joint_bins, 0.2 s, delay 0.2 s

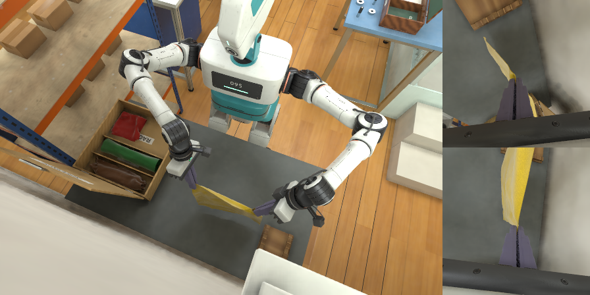R joints 125 15 -109 76 -62 73 -30, 554 -15 1090, 26 20 -94, 97 -9 25, 2. L joints 122 50 -109 79 -53 75 97, 564 229 1091, 22 -46 -86, 90 -24 36, 2. Torso joints 324. Base. Camera 752 183 1983, -37 -16 -91, -35 94 -2

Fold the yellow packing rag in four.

128 128 128 128 128 128 128 0 128 128 128 128 128 128 128 0 128 128 128 128
